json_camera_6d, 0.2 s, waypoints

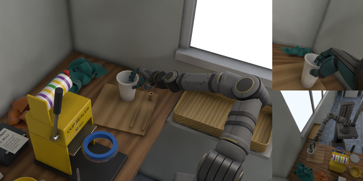R -13 -30 1440, -58 50 64, -30 -86 41, 22, tips 13 22 105, 18 57 105, 3 57 105. Base. Camera 1063, 2 -74 -67
{"arm": {"position": [-0.013, -0.030, 1.440], "rotation": [-0.756, -0.046, -0.653, -0.298, -0.864, 0.406], "gripper": 0.022, "thumb": [0.013, 0.022, 0.105], "index": [0.018, 0.057, 0.105], "middle": [0.003, 0.057, 0.105]}, "base": [0.000, 0.000, 0.000]}

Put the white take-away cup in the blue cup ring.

{"arm": {"position": [-0.013, -0.030, 1.441], "rotation": [-0.756, -0.046, -0.653, -0.298, -0.863, 0.407], "gripper": 0.018, "thumb": [0.013, 0.027, 0.104], "index": [0.018, 0.055, 0.105], "middle": [0.003, 0.054, 0.105]}, "base": [0.000, 0.000, 0.000]}
